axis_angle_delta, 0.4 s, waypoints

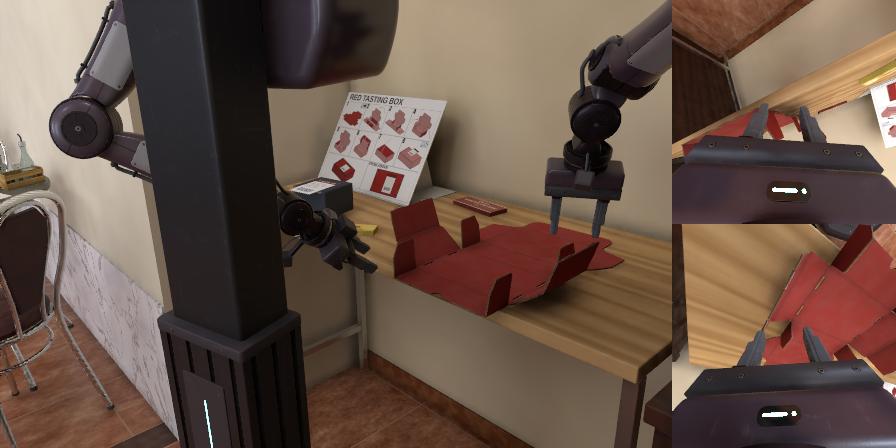R 393 -308 133, 25 12 -96, -31 95 4, 54. L 302 57 37, 73 -27 -63, 60 70 39, 44. Base. Camera -561 -536 481, 75 58 -33, 59 -80 -6

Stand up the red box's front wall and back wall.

right position: 2.1 0.9 -0.4; rotation: -0.18 0.23 0.96 14.4; gripper: 6.5
left position: -2.0 -3.4 -1.8; rotation: 0.48 -0.74 -0.47 18.1; gripper: 3.7
base: 0.0 0.0 0.0
